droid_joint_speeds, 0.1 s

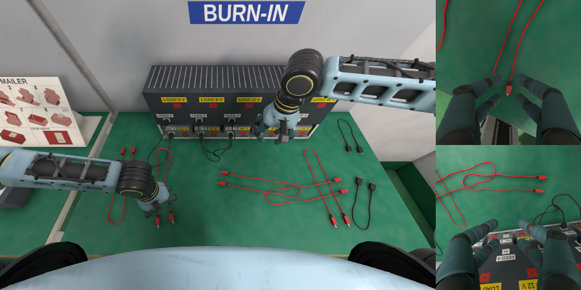R joints 106 50 -105 119 93 -81 -14, 427 -161 242, 9 0 -100, 14 99 1, 29, tips 18 -23 131, 19 23 131, -19 23 131, -19 -23 131. L joints 86 60 -126 140 57 -68 -149, 264 189 73, 0 1 -100, 56 -83 -1, 22, tips 19 19 131, 19 -19 131, -19 -19 131, -19 20 131. Torso joints 763. Base. Head 0 57. Camera 124 0 650, 55 0 -84, 0 -100 0

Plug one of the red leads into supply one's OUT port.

[0.37, 0.82, 0.02, 0.07, 0.31, -0.45, -0.29, 0.74, 0.000, 0.000, 0.000, 0.000, 0.000, 0.000, 0.000, 0.000, 0.000, 0.000, 0.000, 0.000, -0.17, -0.21, -0.12, -0.19, -0.25, 0.16, -0.25, 0.81, 0.000, 0.000, 0.000, 0.000, 0.000, 0.000, 0.000, 0.000, 0.000, 0.000, 0.000, 0.000, 0.006, 0.000, 0.000, 0.00, 0.00, 0.00]
